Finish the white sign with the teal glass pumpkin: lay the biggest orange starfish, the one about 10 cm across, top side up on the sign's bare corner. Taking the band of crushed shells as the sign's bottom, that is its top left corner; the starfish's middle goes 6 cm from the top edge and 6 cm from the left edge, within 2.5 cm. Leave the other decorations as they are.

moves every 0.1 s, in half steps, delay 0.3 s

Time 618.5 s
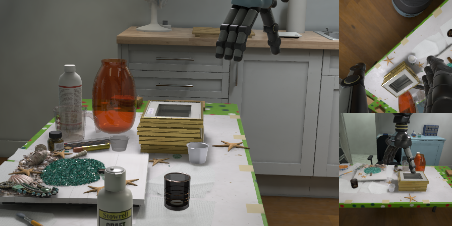C514 R556543612500600499426500433152t500408676i530590678m500590678r470590678e604414526

hold
Ri500503499r500503499
Ri500513494r500513494
Ri500520490r500520490
Ri500528482r500528482
Ri500522485r500522485
R500500500i500515489r500515489
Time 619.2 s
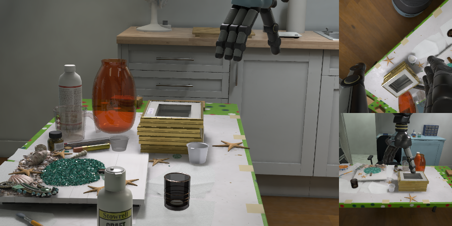C514 R556543612500600499426500433152t500408676i530594677m500590678r470594677e604414526

Ri500508494r500508494
hold
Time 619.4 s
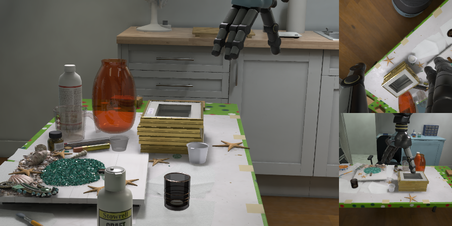C514 R556543612500600499426500433152t500408676i530609669m500590678r470609669e604414526

hold
R501502502500506500500t500504500m500497500
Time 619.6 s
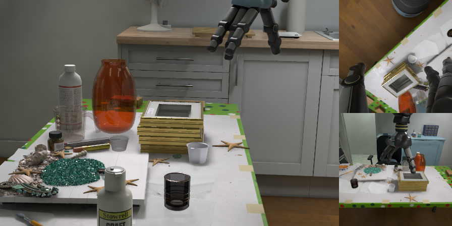C514 R556543612500600499426500433152t500407676i530622659m500590678r470622659e604414526

R500508506500514500500t500507500m500493500
R499516511500524500500t500510500m500490500
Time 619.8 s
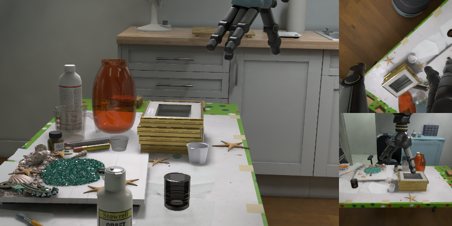C514 R556543612500600499426500433152t500407676i530624657m500590678r470624657e604414526

R500520515500532500500t500511500m500489500
R499522517500536500500t500510499m500490499
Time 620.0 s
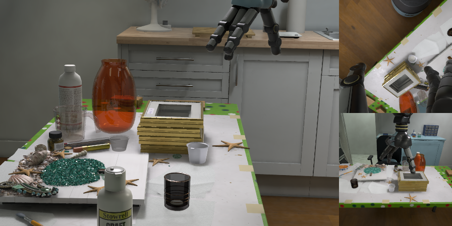C514 R556544612500600499424500435152t500409676i530625657m500588678r470625657e604414526

R499526519500538500500t500508499m500490499
R500530521500538500500t500506499m500490499
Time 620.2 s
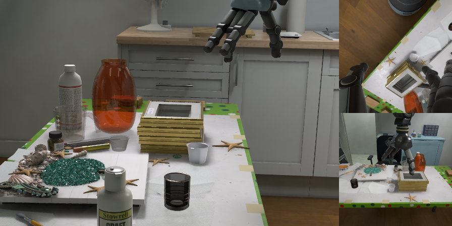C514 R556546613500600499418500443142t500416676i530625657m500581679r470625657e603415527

R500530523501538502500t500506500m500489500
R500528523502538501500t500507500m500489500
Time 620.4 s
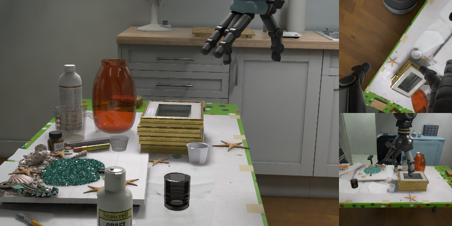C514 R556548615500600499411500455129t500422676i530625657m500574678r470625657e601416528

R500530521502538499500t500508500m500488500
R500530521500538500500t500508500m500488500
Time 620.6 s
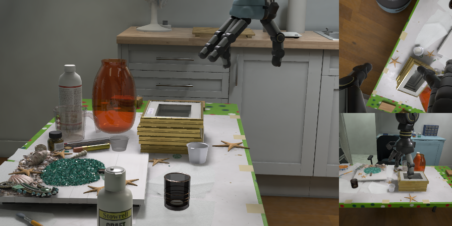C514 R556551618500600499405500468120t500425676i530625657m500568678r470625657e599419530

R498530521500538500500t500509500m500488500
R502530522500538500500t500509500m500488498
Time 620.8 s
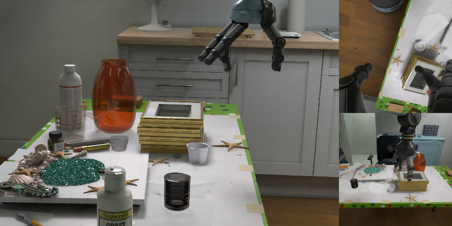C514 R556554620500600499402500482109t500429676i530625657m500562678r470625657e598421532

R499532519500538500500t500509500m500488492
R499530519502538499500t500509500m500489488
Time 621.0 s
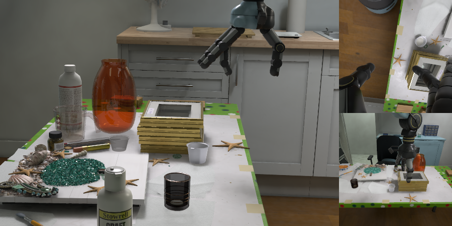C514 R556558622500600499400500496098t500433676i530625657m500554678r470625657e595423534

R499530517502536499500t500509500m500490485
R501532516501536502500t500509500m500496493
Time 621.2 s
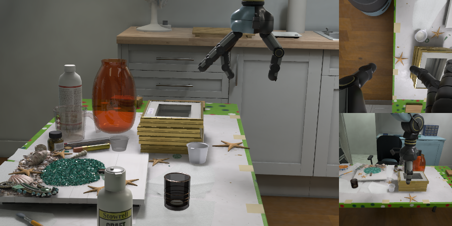C514 R556561624500600499401500510086t500438676i530625657m500547677r470625657e593425537

R499534517501538502500t500510496m500496494
R499532519500538500500t500511491m500497497
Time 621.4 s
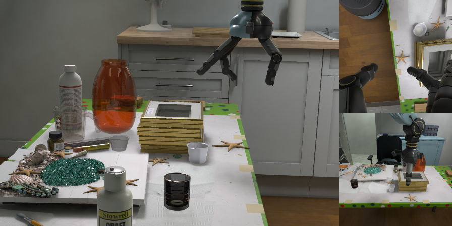C514 R556564627500600499403501524073t500443676i530625657m500539668r470625657e591428538

R498530515502538499500t500512487
R502534514502538499500t500511485m500499499
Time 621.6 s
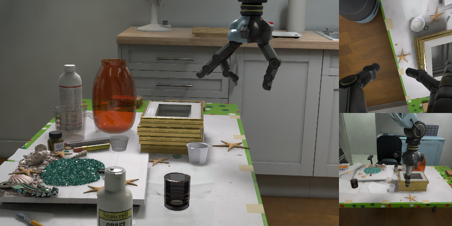C514 R556568628500600499407500537064t500448676i530625657m500535663r470625657e589430540

R500534515500538500500t500508493i500499501m500497499r500499501
R500534515500538500500t500504502i500496503m500489496r500496503
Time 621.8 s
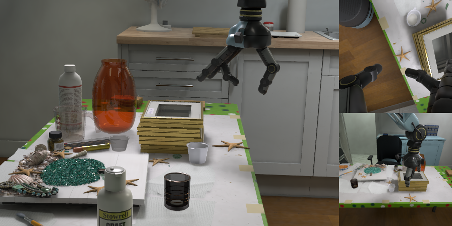C514 R556571630500600499414501550054t500455671i530625657m500533660r470625657e587433542

R500534515501536502500t500497502i500499500m500500501r500499500
R501534510502536501500t500500497i500501499m500503501r500501499
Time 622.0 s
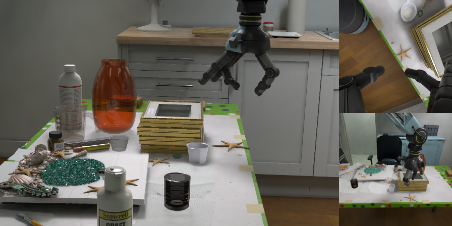C514 R556575632500600499422500562046t500463662i530625657m500533660r470625657e584435543

R499534511502538499500t500501497m500503501
R497534511500538500500t500502496m500503500
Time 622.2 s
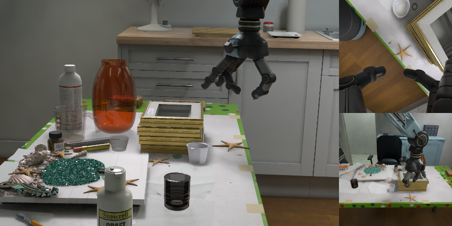C514 R556578633500600499431501573039t500465662i530622659m500527658r470622659e582438545

R499536511500538500500
R501536510500538500500m500502501
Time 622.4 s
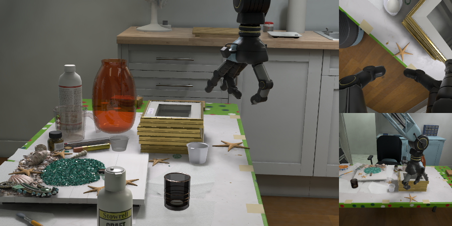C514 R556582634500600500442500581043t500464660i530624657m500531660r470624657e580441546

R498536507500538500500
R500534508502532499500e477528507
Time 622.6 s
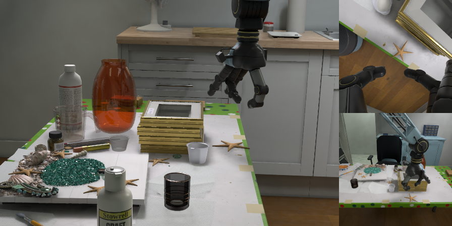C514 R556586636500600499454500589043t500465659i530625657m500531659r470625657e578444547

R503534510502526501500e479526508
R500534506501516502500e486526510
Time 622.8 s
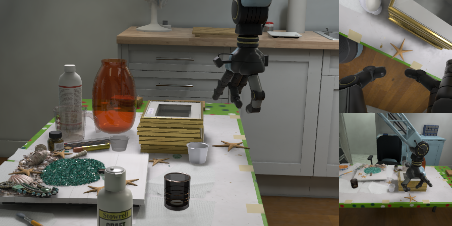C514 R556590637500600499467501595043t500466658i530625657m500532660r470625657e576447548

R498536507500506500500e493524512
R500534506
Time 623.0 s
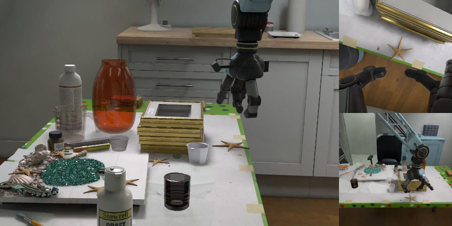C514 R556593638500600500478500598043t500466658i530625657m500533660r470625657e573450549

R499528504
R501520502
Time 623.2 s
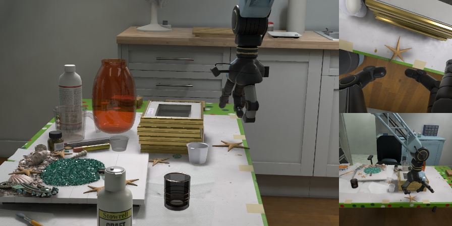C514 R556597638500600499483501599043t500466658i530625657m500533660r470625657e572453550

R500514500
R500510500
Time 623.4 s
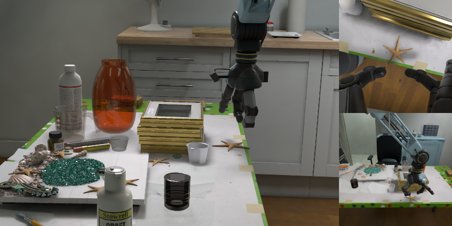C514 R556601639500600499483501599043t500466658i530625657m500533660r470625657e571456552

hold
hold
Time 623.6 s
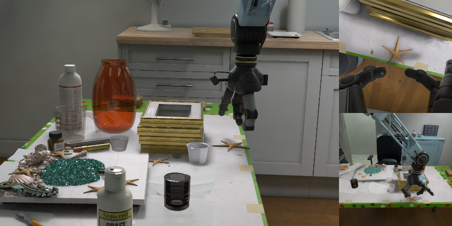C514 R556603639500600500483500599043t500466658i530625657m500533660r470625657e571457553

hold
R491514498
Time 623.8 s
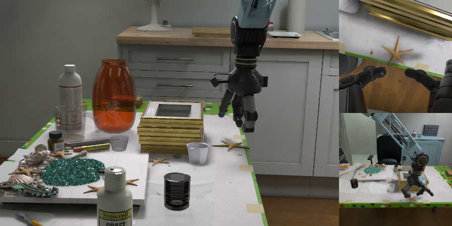C514 R556604639500600500483500599043t500466658i530625657m500533660r470625657e571458553

R480532497
R476546497
R480548497
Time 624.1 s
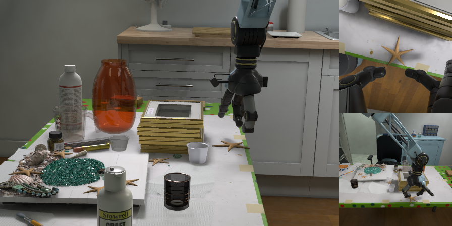C514 R556604639500600500483500599043t500466658i530625657m500533660r470625657e571458553

R489544497
R496536499
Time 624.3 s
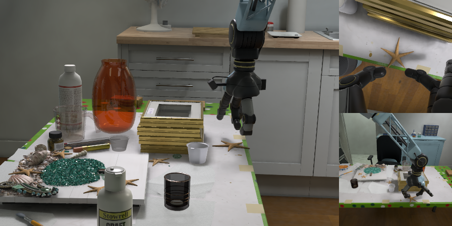C514 R554607639500600500483500599043t500466658i530625657m500533660r470625657e570460554

R500526500
R500516500
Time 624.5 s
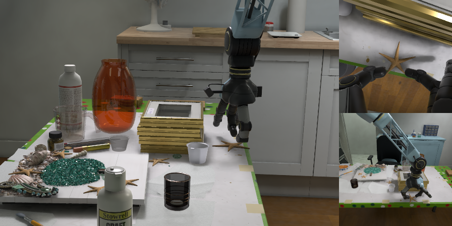C514 R552612639500600500483501599043t500466658i530625657m500533660r470625657e568464555

R499514498
R499514498500502500500
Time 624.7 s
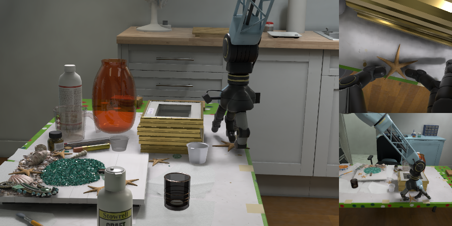C514 R551616638500600499483501599043t500466658i530625657m500533660r470625657e567467556

hold
Rt500500502m500501502
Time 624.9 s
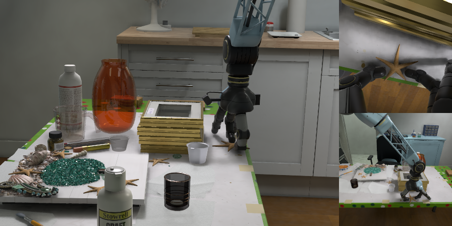C514 R551616639500600500483500599043t500466657i530625657m500532659r470625657e568467557

R499512498t500502502m500500502
R499506498t500506501m500496501
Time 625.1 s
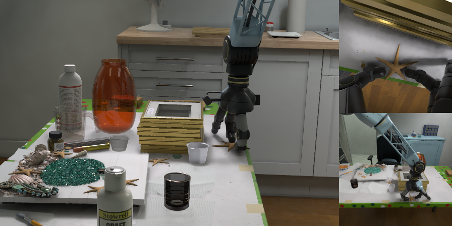C514 R551617639500600500484500599043t500465657i530625657m500532659r470625657e567467557

R499500498
R501500498m500496501
Rt500503501m500496501
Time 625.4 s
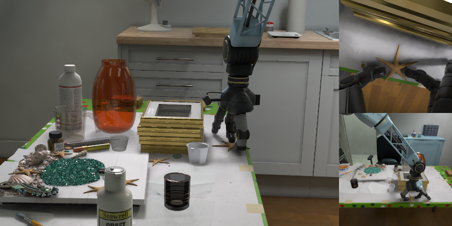C514 R551616639500600500484500599043t500466657i530625657m500532659r470625657e567467557

R500500500t500503500m500496500
Rm500495500
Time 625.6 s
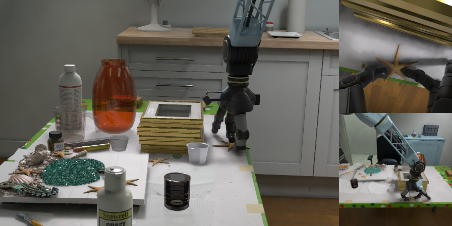C514 R551616639500600500484500599036t500470657i530625657m500529660r470625657e567467556

Rt500503500m500495500
Rt500503500m500495500
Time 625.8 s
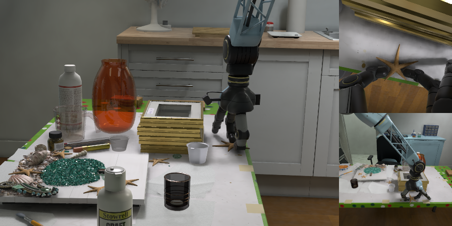C514 R551616639500600500484500599032t500471658i530625657m500527660r470625657e568467556

Rt500503500m500495500
Rt500500499m500498499
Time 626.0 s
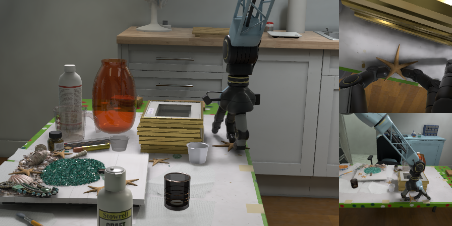C514 R551616639500600500484500599028t500473658i530625657m500524660r470625657e567467556

Rt500502498i500495504m500494497r500495504
Rt500504497i500493506m500491495r500493506
Rt500505498i500493506r500493506
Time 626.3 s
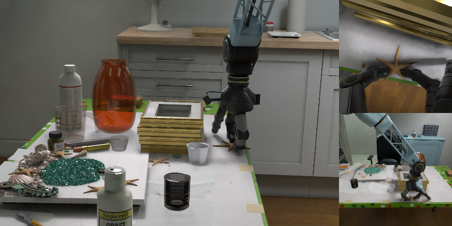C514 R551616639500600500484500599026t500473658i530625657m500523661r470625657e567467556

R500494500t500507498i500492506m500490496r500492506
R500488500i500492506r500492506
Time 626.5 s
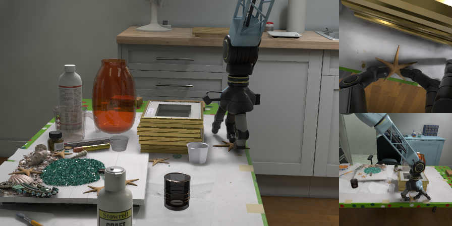C514 R551616639500600500484500599026t500473658i530623659m500522660r470623659e567467556

R499478498i500492506r500492506
R500470500i500492505m500489495r500492505
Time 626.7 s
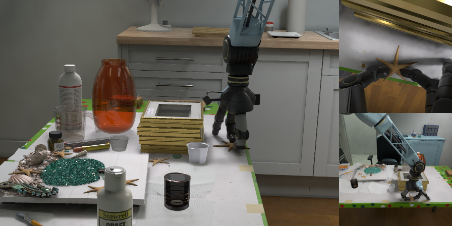C514 R551616639500600500484500599026t500473658i530619662m500522660r470619662e567467556

R500460500i500492505r500492505
R502456499i500492505r500492505
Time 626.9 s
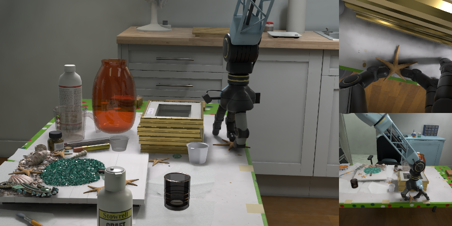C514 R551615639500600500484500599026t500473658i530614666m500522660r470614666e568466556

R500452500i500492505r500492505
R500452500i500492504r500492504
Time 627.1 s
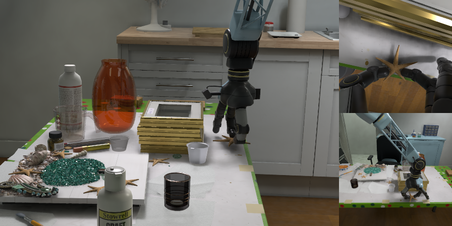C514 R551611639500600500484500599026t500473658i530609669m500522660r470609669e568464555

R502470499
hold
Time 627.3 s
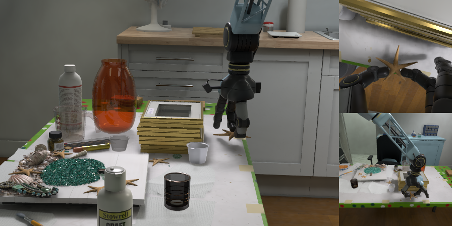C514 R551606638500600500484500599026t500473658i530605672m500522660r470605672e568461554

Ri500496501r500496502
hold
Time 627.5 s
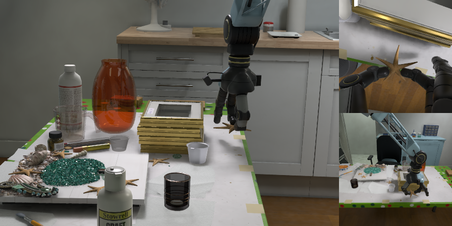C514 R551601639500600500484500599026t500473658i530599674m500522660r470599674e569458552

R500494500
R500474500
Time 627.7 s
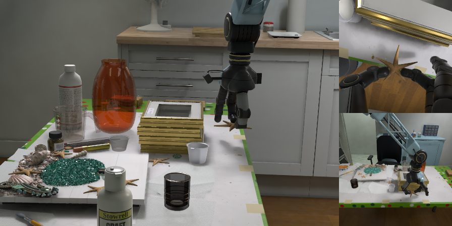C514 R551601638500600500484500599026t500473658i530597675m500522660r470598675e569457552

R498452499
R492430494
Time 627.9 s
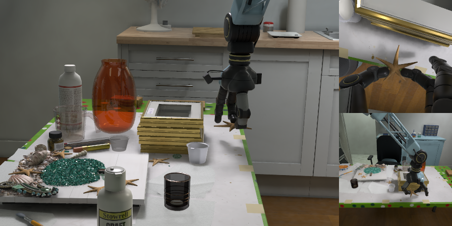C514 R551601638500600500484500599026t500473658i530594676m500522660r470595676e569457552

R483422486
R461426468e485454455
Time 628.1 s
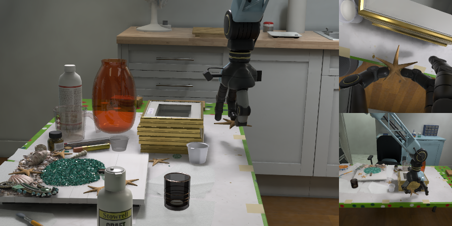C514 R551598638500600500484500599026t500473658i530594676m500522660r470594677e569456551

R440438451e472460448
R423462437e463470446
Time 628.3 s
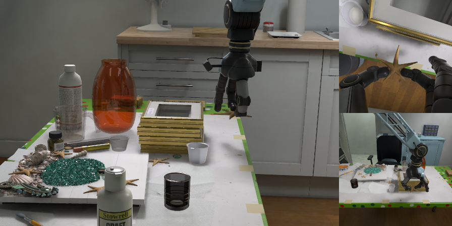C514 R550590638500600500484500599026t500473658i530594676m500522660r470594677e570452549

R415484431
R412498428
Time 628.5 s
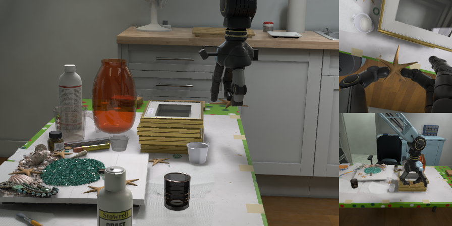C514 R545583634500600500484500599026t500473658i530594676m500522660r470594677e569446544

R410500427
R411500426
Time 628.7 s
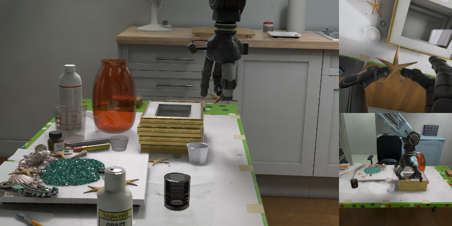C514 R537579627500600500484500599026t500473658i530594676m500522660r470594677e566443538

R411500426
R410500427
